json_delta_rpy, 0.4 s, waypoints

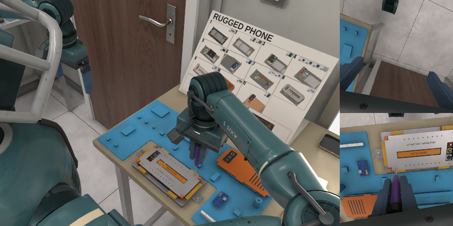R 394 -163 947, 0 0 -100, -15 99 0, 14. L 317 239 1004, 1 2 -100, -15 99 2, 110. Base. Camera 15 -400 1495, 55 49 -68, 68 -73 3

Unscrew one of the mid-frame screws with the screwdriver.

{"right": {"position": {"x": 0.3, "y": 0.1, "z": 7.0}, "rotation": {"roll": -0.2, "pitch": 0.1, "yaw": 27.8}, "grip": 0.00}, "left": {"position": {"x": 0.2, "y": 0.0, "z": -0.1}}, "base": {"forward": -0.1, "left": -0.2, "turn_left": 0.0}}
